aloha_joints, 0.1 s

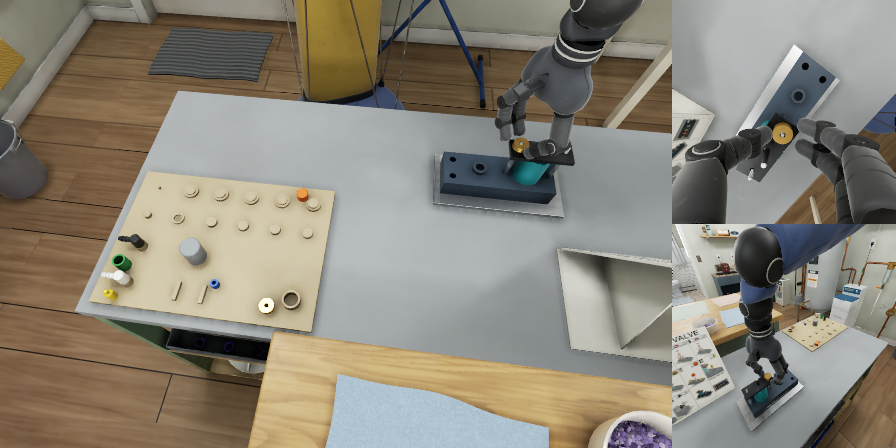R joints 107 6 -118 82 -67 20 -22, 839 84 147, 0 0 -100, -99 -14 0, 31, tips 0 -27 176, 15 26 178, -15 26 178. Torso joints 673. Base. Camera 1214 -357 704, -47 11 -88, 26 96 -2
[1.872, 0.108, -2.055, 1.428, -1.161, 0.351, -0.388, 0.20, 0.000, -0.027, 0.176, 0.015, 0.026, 0.178, -0.015, 0.026, 0.178, 0.673, 0.000, 0.000, 0.000]

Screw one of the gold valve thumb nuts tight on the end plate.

[1.897, 0.098, -2.099, 1.434, -1.115, 0.376, -0.667, 0.05, 0.000, -0.013, 0.172, 0.015, 0.016, 0.175, -0.015, 0.016, 0.175, 0.673, 0.000, 0.000, 0.000]
